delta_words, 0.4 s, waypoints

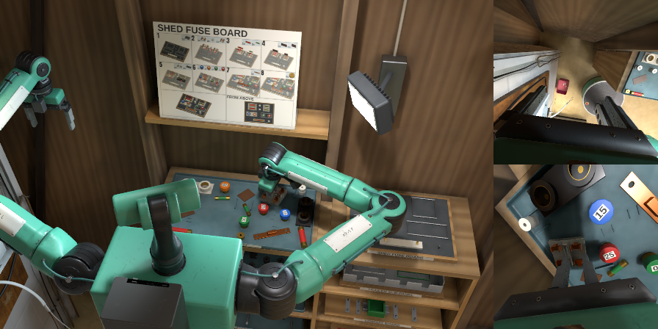R 60 1333 1253, 0 97 23, -48 20 -85, 23. L -607 1046 1276, 0 100 0, 99 0 -15, 110. Base. Camera 1387, -1 69 72, 100 2 0

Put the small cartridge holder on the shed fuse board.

R right 3 down 3 away 10 tipaway 0 L right 0 tipaway 0 B500500500
